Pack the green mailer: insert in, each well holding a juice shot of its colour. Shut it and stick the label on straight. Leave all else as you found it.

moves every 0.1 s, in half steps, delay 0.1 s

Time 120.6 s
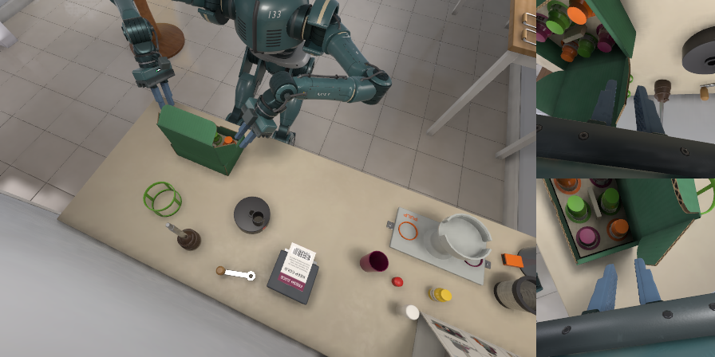C566 R417658386516587453440471425024e379619481 L477665353443578474545503411024e578640390

R473482493495570450500 L472536487e475508491
R473506491497566453500 L478530490e485502495
R480526486499552461500 L489516494e489504496
R491534482499536473500 Le498500500
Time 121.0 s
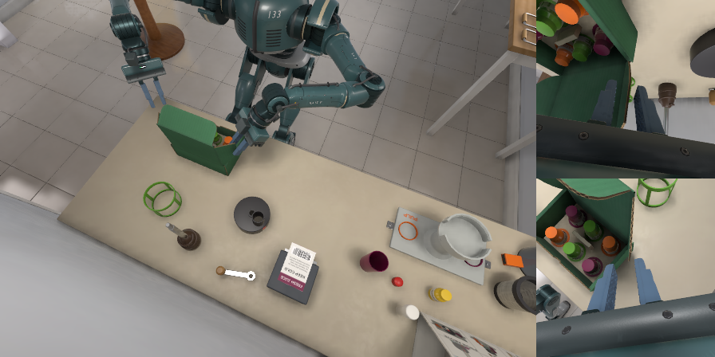C566 R412658384521580443408497462024e376621486 L473671351443578474545502410024e574642388

R502540476498520487500e503508486
R508548471
R510540469500500500500
R507534475
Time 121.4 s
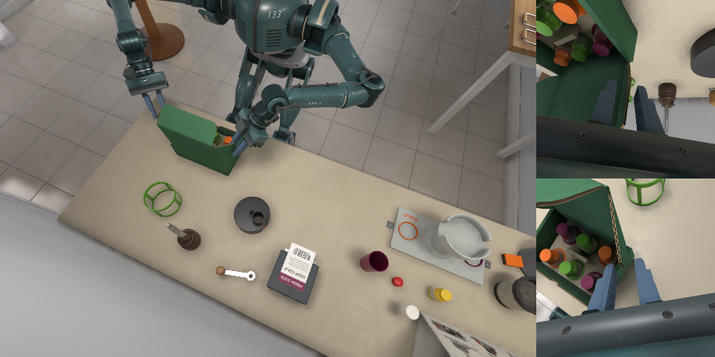C566 R413666378520578441405503470024e377624482 L473671351443578474545502411024e574641388

R505518487
R501506496
hold
hold
R500500500500500500496 L500500500500500500496
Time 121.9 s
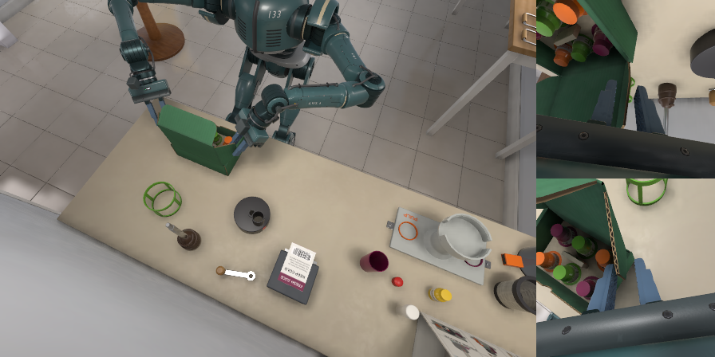C566 R413669377520578441405503470024e377625480 L473671351443578474545502411024e574641388

hold
R500500500500500500496 L500500500500500500496
R500500500500500500496 L500500500500500500496
R500500500500500500496 L500500500500500500496
